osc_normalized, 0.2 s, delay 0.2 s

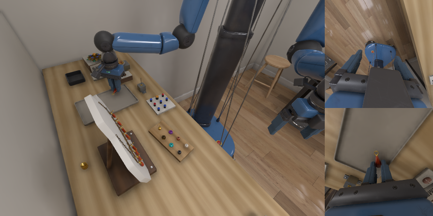R 246 -565 32, -1 0 -100, -10 -100 0, 17. L 451 96 121, 0 0 -100, 0 -100 0, 94. Base. Camera 773 -291 509, -67 -6 -74, -13 99 4

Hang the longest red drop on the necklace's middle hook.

[0.046, 0.082, 0.192, -0.074, 0.108, 0.493, 1.00, 0.000, 0.000, 0.000, 0.000, 0.000, 0.000, -1.00, 0.000, 0.000, 0.000]
